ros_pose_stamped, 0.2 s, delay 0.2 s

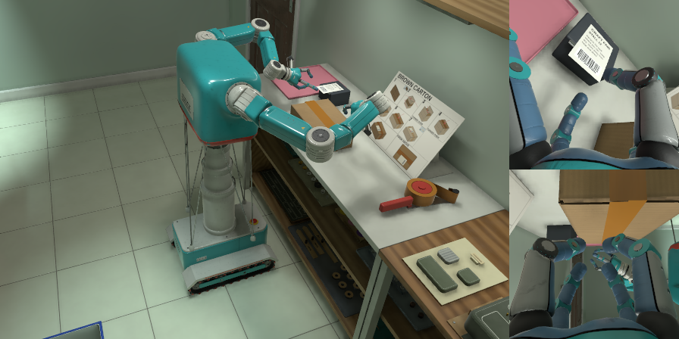R 465 -326 184, 7 74 -67, -66 54 52, 29, tips 0 -21 123, 21 0 123, 0 21 123, -21 0 123. L 502 90 135, 91 1 -42, 42 0 91, 29, tips 0 23 123, 94 0 111, 0 -20 122, -95 0 110. Base. Camera -514 -1600 1112, 32 72 -61, 92 -39 2
right_pose: {position: {x: 0.4655, y: -0.3264, z: 0.1838}, orientation: {x: -0.311, y: 0.860, z: 0.367, w: 0.172}}
right_gripper: {position: 0.0292}
right_thumb: {thumb_x: 0.0000, thumb_y: -0.0213, thumb_z: 0.1232}
right_index: {index_x: 0.0211, index_y: 0.0000, index_z: 0.1228}
right_middle: {middle_x: 0.0000, middle_y: 0.0213, middle_z: 0.1228}
right_ring: {ring_x: -0.0214, ring_y: 0.0000, ring_z: 0.1231}
left_pose: {position: {x: 0.5016, y: 0.0895, z: 0.1353}, orientation: {x: 0.593, y: 0.599, z: 0.384, w: 0.378}}
left_gripper: {position: 0.0291}
left_thumb: {thumb_x: 0.0000, thumb_y: 0.0225, thumb_z: 0.1228}
left_index: {index_x: 0.0939, index_y: 0.0000, index_z: 0.1106}
left_middle: {middle_x: 0.0000, middle_y: -0.0200, middle_z: 0.1221}
left_ring: {ring_x: -0.0946, ring_y: 0.0000, ring_z: 0.1101}
base: {forward: 0.0000, left: 0.0000, turn_left: 0.000}

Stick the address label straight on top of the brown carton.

right_pose: {position: {x: 0.4655, y: -0.3262, z: 0.1841}, orientation: {x: -0.312, y: 0.860, z: 0.366, w: 0.171}}
right_gripper: {position: 0.0296}
right_thumb: {thumb_x: 0.0000, thumb_y: -0.0214, thumb_z: 0.1232}
right_index: {index_x: 0.0214, index_y: 0.0000, index_z: 0.1229}
right_middle: {middle_x: 0.0000, middle_y: 0.0217, middle_z: 0.1229}
right_ring: {ring_x: -0.0216, ring_y: 0.0000, ring_z: 0.1235}
left_pose: {position: {x: 0.5104, y: 0.0891, z: 0.1248}, orientation: {x: 0.594, y: 0.598, z: 0.383, w: 0.378}}
left_gripper: {position: 0.0343}
left_thumb: {thumb_x: 0.0000, thumb_y: 0.0241, thumb_z: 0.1233}
left_index: {index_x: 0.0960, index_y: 0.0000, index_z: 0.1084}
left_middle: {middle_x: 0.0000, middle_y: -0.0236, middle_z: 0.1231}
left_ring: {ring_x: -0.0971, ring_y: 0.0000, ring_z: 0.1076}
